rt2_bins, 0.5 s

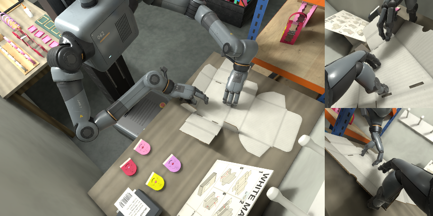R 495 2 39, 34 11 -93, 89 29 36, 96, tips 17 -9 121, 29 104 124, 6 107 125, -13 40 67. L 618 116 19, 1 0 -100, -20 98 0, 64, tips 17 -6 124, 27 -87 125, 6 -88 125, -16 -88 121. Base. Camera 741 -409 869, -37 32 -87, 82 55 -15

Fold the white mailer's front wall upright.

0 147 131 136 111 176 128 25 129 128 128 128 128 128 128 128 128 128 128 128 128 128 128 128 128 128 81 128 128 128 128 128 128 128 128 128 128 128 128 128 128 128
